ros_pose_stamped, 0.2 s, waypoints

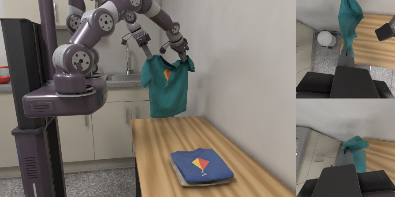R 567 226 365, 46 55 -69, 42 -83 -38, 3. L 377 228 378, 45 10 -89, -7 -99 -14, 2. Base. Camera 208 -914 421, 13 96 -23, 99 -14 -1
right_pose: {position: {x: 0.5673, y: 0.2258, z: 0.3651}, orientation: {x: -0.908, y: -0.147, z: -0.296, w: 0.255}}
right_gripper: {position: 0.0030}
left_pose: {position: {x: 0.3773, y: 0.2280, z: 0.3779}, orientation: {x: -0.970, y: 0.051, z: -0.231, w: 0.062}}
left_gripper: {position: 0.0023}
base: {forward: 0.0000, left: 0.0000, turn_left: 0.000}

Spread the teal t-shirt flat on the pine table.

right_pose: {position: {x: 0.5692, y: 0.2641, z: 0.3638}, orientation: {x: -0.891, y: -0.164, z: -0.324, w: 0.273}}
right_gripper: {position: 0.0000}
left_pose: {position: {x: 0.3769, y: 0.2672, z: 0.3763}, orientation: {x: -0.970, y: 0.050, z: -0.225, w: 0.074}}
left_gripper: {position: 0.0000}
base: {forward: 0.0000, left: -0.0001, turn_left: 0.000}
